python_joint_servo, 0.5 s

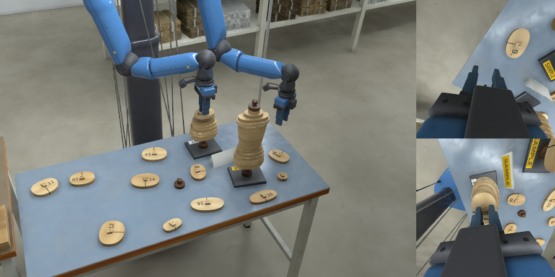R joints -52 12 97 0 -109 -38, 341 119 201, 0 0 -100, 100 -1 0, 17. L joints 34 9 86 0 -95 -7, 423 444 121, 0 0 -100, 44 -90 0, 34. Torso joints 781. Base. Camera 1633 -470 1166, -71 34 -62, 41 91 3
right.servo_j([-0.907, 0.211, 1.686, 0.002, -1.900, -0.658])
right.gripper.move(0.017)
left.servo_j([0.586, 0.155, 1.509, -0.002, -1.666, -0.125])
left.gripper.move(0.034)
torso.move(0.781)
base.move(0.000, 0.000, 0.000)

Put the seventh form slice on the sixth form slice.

right.servo_j([-0.905, 0.207, 1.677, 0.002, -1.887, -0.660])
right.gripper.move(0.000)
